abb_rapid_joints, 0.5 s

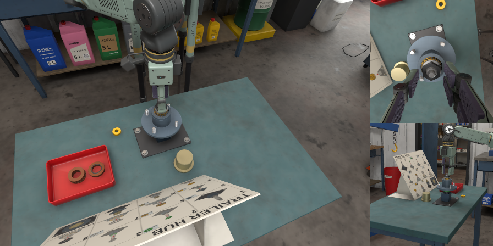R joints 60 118 -75 91 -61 103 130, 704 -63 190, 0 0 -100, -100 3 0, 41. Torso joints 606. Base. Camera 1106 -88 642, -57 14 -81, 15 99 7
MoveAbsJ [60.0,118.0,-75.1,91.3,-60.8,102.5,129.7], vmax, fine, tool0;
g_MoveTo 41.4;
Set_torso [605.7];
Set_base [0.0,0.0,0.0];

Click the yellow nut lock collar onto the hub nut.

MoveAbsJ [66.7,115.0,-72.1,91.2,-63.6,105.7,111.3], vmax, fine, tool0;
Set_base [-0.3,0.1,0.0];
